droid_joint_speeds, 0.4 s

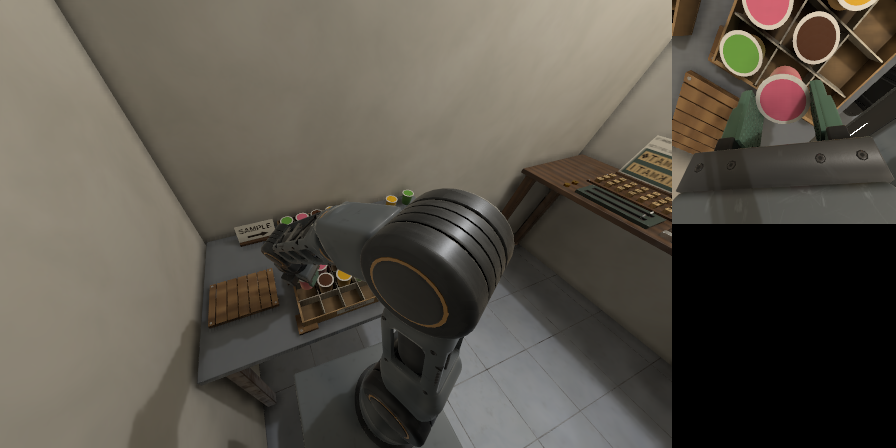R joints -28 3 130 -21 44 86, 381 116 120, 19 -18 -96, -69 -73 0, 50. Torso joints 430. Camera 18 141 662, 68 -22 -70, -31 -95 0

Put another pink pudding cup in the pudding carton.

[-0.02, 0.09, 0.03, -0.05, -0.10, 0.08, 0.49, 0.000]
